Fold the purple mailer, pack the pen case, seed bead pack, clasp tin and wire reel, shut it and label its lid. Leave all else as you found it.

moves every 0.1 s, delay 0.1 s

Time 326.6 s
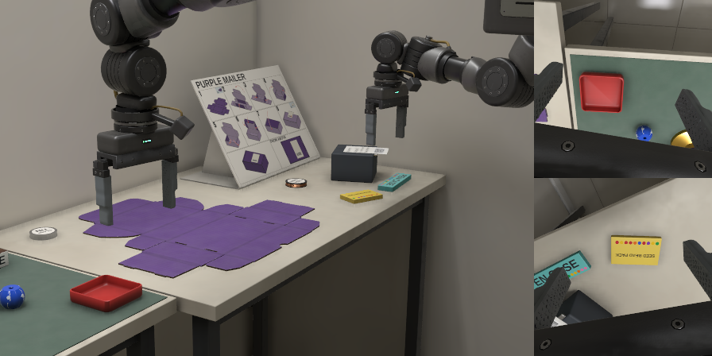C515 R570599718500600500433500426110e624558666 L452592544500600500433500426110e492499506

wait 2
R498498501501499500500
R496496502502498500500
R493493503504497500500
R489490504506495500500
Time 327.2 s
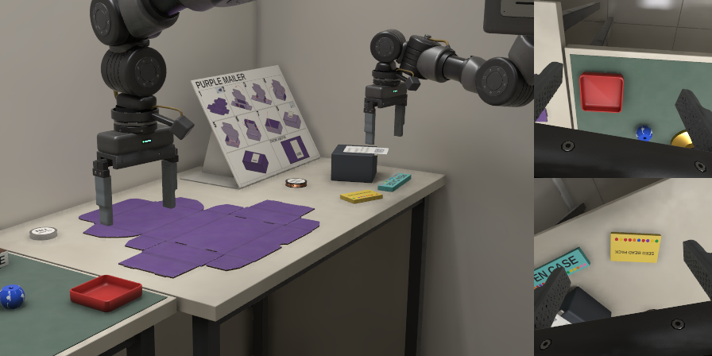C515 R569598719500600503435502424110e624557667 L452592544500600500433500426110e492499506

R486487505507494501500
R484485505508493501500
R482484504510491500500
R479482504511490500500
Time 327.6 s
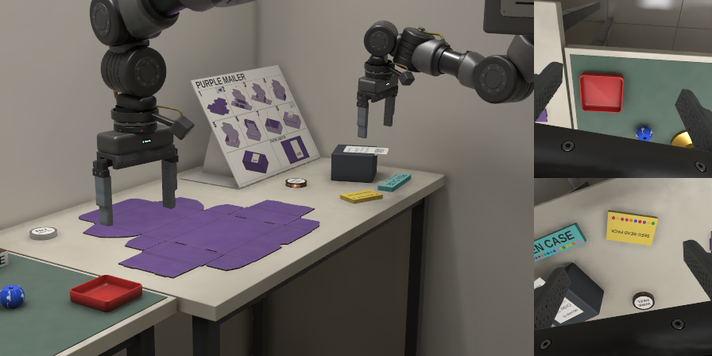C515 R562592720499599515443511419110e623555670 L452592544500600500433500426110e492499506

R476480502512489500500e501495512
R475480500513487500500
R474480498514485500500
R474481496515485500500
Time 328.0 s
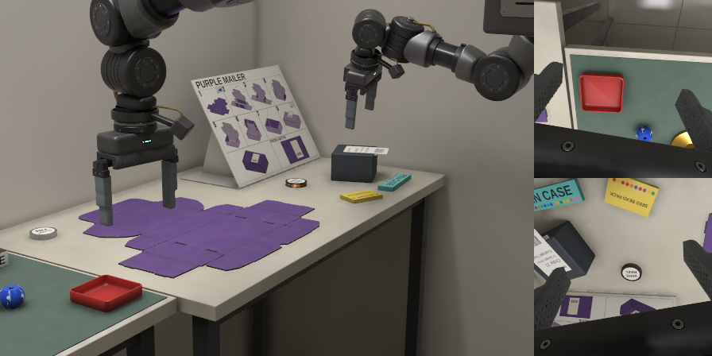C515 R552584721495595532458527413110e623553675 L452592544500600500433500426110e492499506

R474483492516484499500
R475486489516483499500
R477489487515481498500
R480493484515480497500e504492516
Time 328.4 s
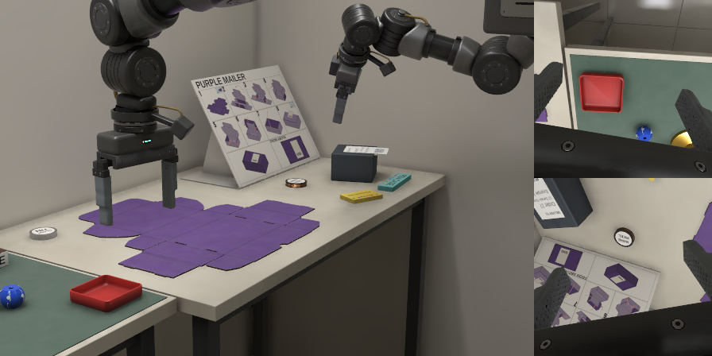C515 R542578716486585550480547414110e623549681 L452592544500600500433500426110e492499506

R483499481516480496500e506491517
R487505480516480495500e506490518
R491510480515479494500e505490517
R494513480514477493500e506489517
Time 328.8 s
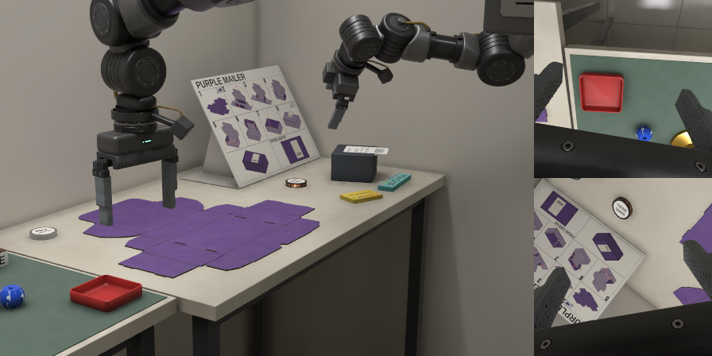C515 R536579708476574563507566425110e625545688 L452592544500600500433500426110e492499506

R495515481514474492500e506486519
R492513482514469492500e505480523
R486507481514460491500
R482501478514450488500e500462533
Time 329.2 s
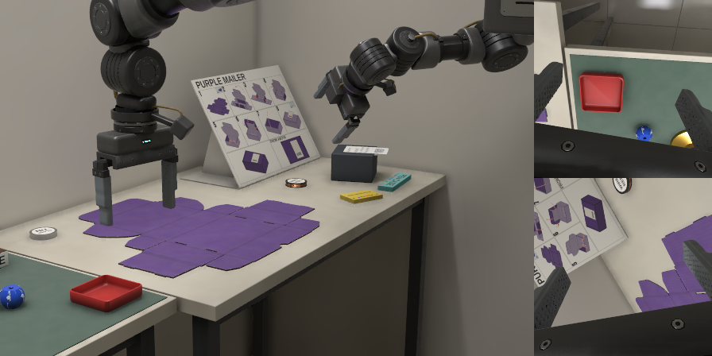C515 R532584701455564562543576452110e626537698 L452592544500600500433500426110e492499506

R486499478512447485500e499455534
R497500479509449482500e500452532
R511501483506453480500e502452528
R525502488505458478500e503452525
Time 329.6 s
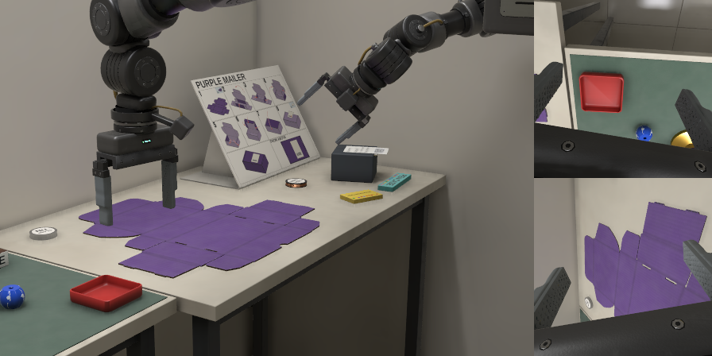C515 R530584692437570532576565507110e626518710 L452592544500600500433500426110e492499506

R537502493503462476500e504452522
R547502499502466475500e506454519
R554501504501471475500e507456516
R559498508500475475500e508459513
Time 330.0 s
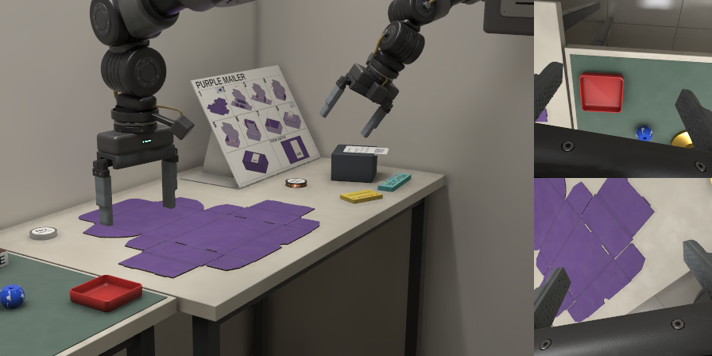C515 R548585692453588509579538548110e629500719 L452592544500600500433500426110e492499506

R561495511498479476500e508461510
R560491512497483477500e508464508
R557489512497486479500e510469507
R553487511497489480500e508473504
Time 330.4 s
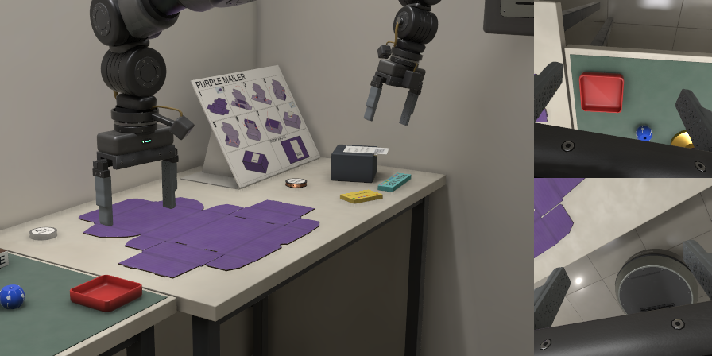C515 R572583697482598498573515567110e633485723 L452592544500600500433500426110e492499506

R548486509496492482500e506476504
R541486507496494485500e506478503
R534487506497495488500
R526488504498497491500 L500499500
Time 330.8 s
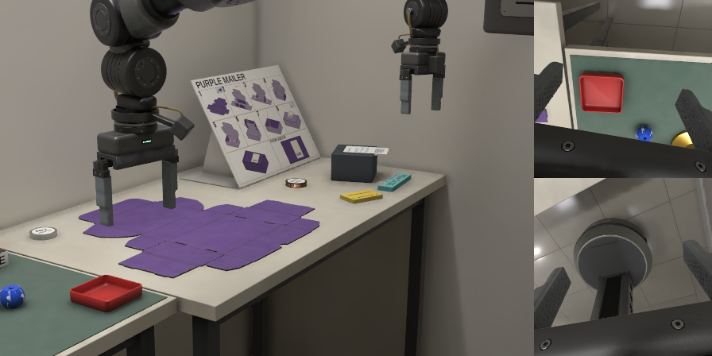C515 R590577700503600492568503573110e636477724 L452592544500600500433500426110e492499506

R519492503498498493500
R512495502499499495500
hold
R501499500
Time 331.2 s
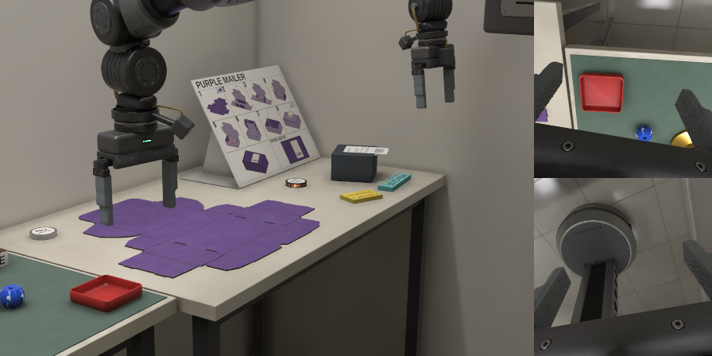C515 R595575701510599491567500574110e637475724 L452592544500600500433500426110e492499506

hold
hold
hold
R497522501503503503460 L509500513500515500460
R493544502505507505500e494528498 L517501527500530500500
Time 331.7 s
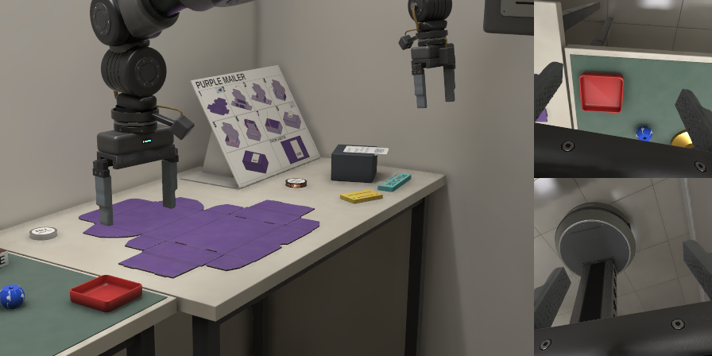C515 R595575701510599491567500574110e637475724 L453592544500600500432500427110e492499506

R492556503507509507500 L521502535500538500500
R491552504507509507500 L520502535500539500500
R495534502505506505500 L520503533500539500500
R498513500 L520502532500538500500
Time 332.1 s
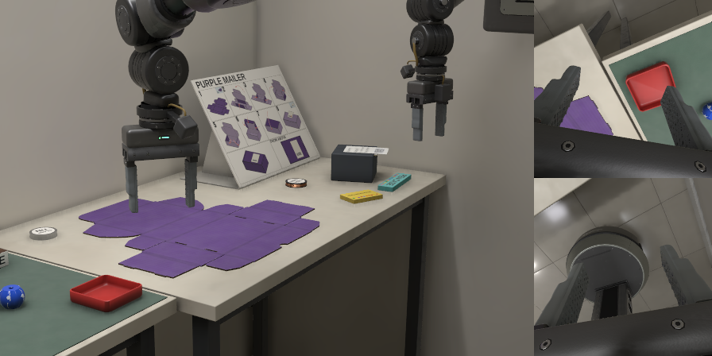C515 R592597702501600500576500565070e635490723 L462593559500600500403500478070e491500512

L521501531500538500500
L521502532500538500500
L521502534500538500500
L521502536500539499500
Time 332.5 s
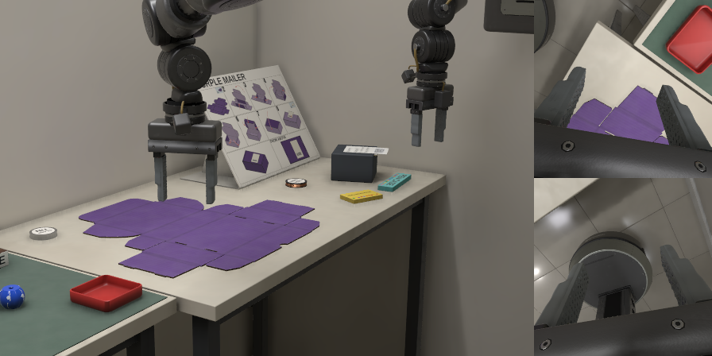C515 R592597702500600500576500565070e635490723 L469594570500600500403500524070e489501518

L521502535500539499500
L521502534500538500500e496499529
L521502533500538500500
L521501534501539500500
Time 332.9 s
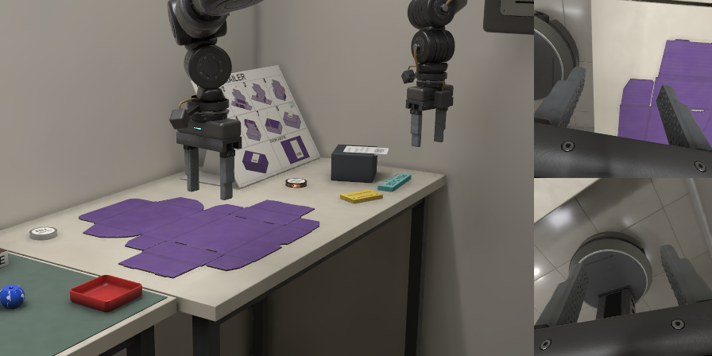C515 R592598702500600500576500565070e635491723 L478595586500600499435500576070e487501533

L521501534500538500500
L522502535500538500500
L521502535500538500500
L520502534501539500500
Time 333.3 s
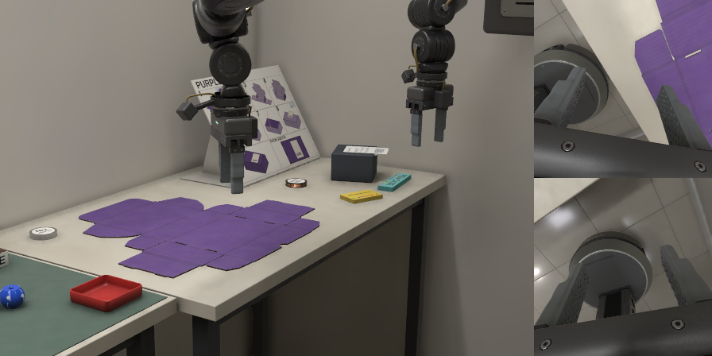C515 R592597702500600500576500565070e635491723 L487596601500600500484500599070e488502546

L520502532500538500500
L521502532500539500500
L521502532500539500500e507496536
L520502533500538500500e509496535
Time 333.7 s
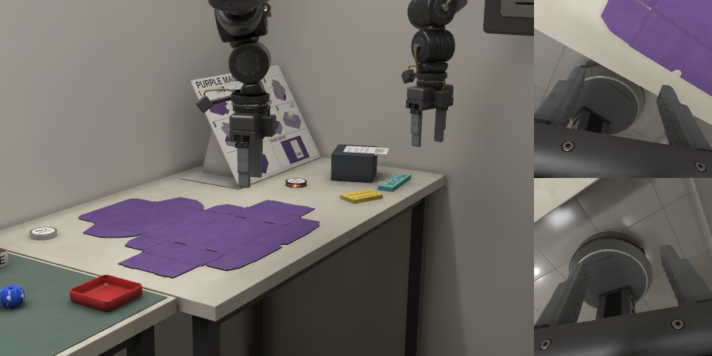C515 R592597702500600500576500565070e635491723 L494597612500600500532500595070e490502556

L520501534500538500500e510494535
L520502531500536500500
L513501520500524500500
L505500508501510500500
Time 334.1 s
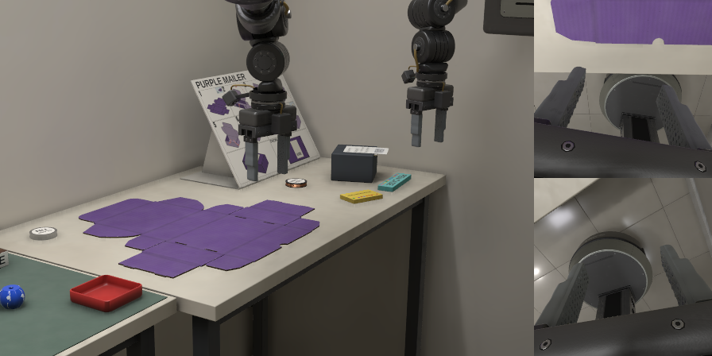C515 R592598702500600500576500565070e635491723 L502597625500600499574501567070e493500571

L500500500
hold
L500500499
hold
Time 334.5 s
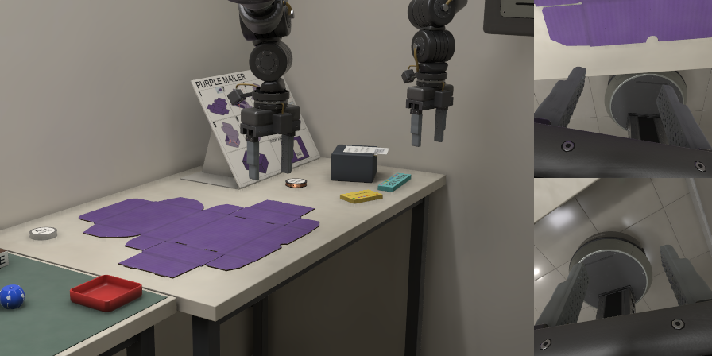C515 R592597702500600500576500565070e635491723 L502597626500600500576500565070e494500573

hold
R501500501 L501500501
hold
hold
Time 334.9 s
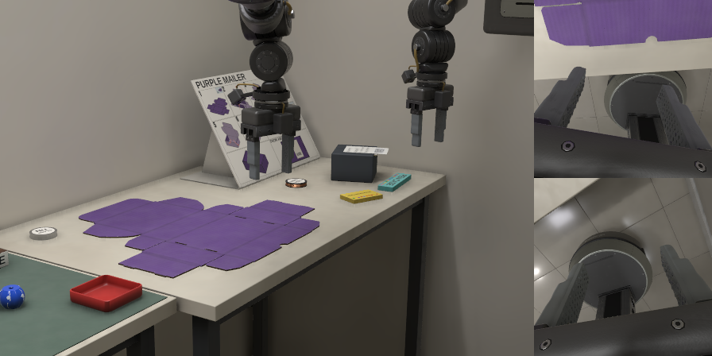C515 R592597702500600500576500565070e636491723 L502597626500600500576500565070e494500573

hold
B502500504
B509500515
B520501532
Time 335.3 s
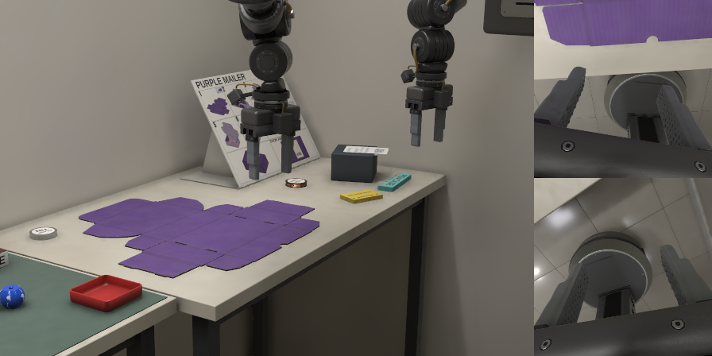C515 R589597702500600500575500566070e632491724 L501597625500600500575500566070e493500572

R496501500 L496501500 B529501547
R493502500 L494503499 B536502557
B540502564
B542503568
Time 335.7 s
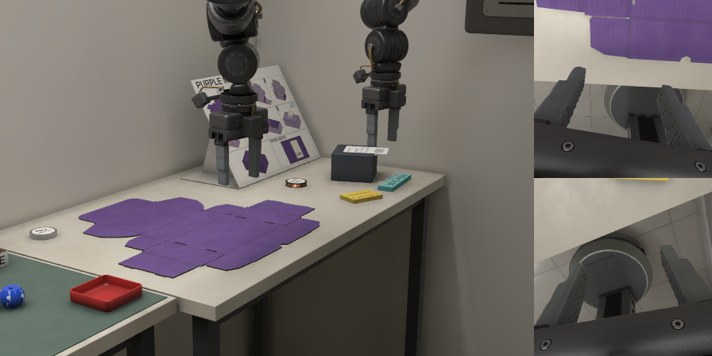C515 R555598702500600500563500578070e595491730 L481598610500600500563500578070e484500556

B542503566
R501498499500500500500 B537502559
B531502549
R502499500 B523501537
